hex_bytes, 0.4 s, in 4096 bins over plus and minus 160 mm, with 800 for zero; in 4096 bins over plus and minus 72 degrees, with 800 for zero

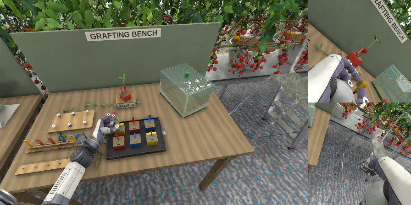R 588 253 118, 0 100 0, 26 0 97, 96, tips 15 -12 123, 21 106 124, 4 106 125, -13 107 122, -28 104 102. L -179 568 446, 87 4 49, 48 10 -87, 5, tips 19 -32 107, 18 -60 108, 6 -44 68, -10 -41 60, -21 -41 54. Base. Head 15 45. Camera 664, 0 71 71, 100 0 0

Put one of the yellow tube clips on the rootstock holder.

800800800800800800000800800800800800800800800800800800800800800800800800800800800800F517FC81B80D7FD7DA818800800800800800800800800800800800800800800
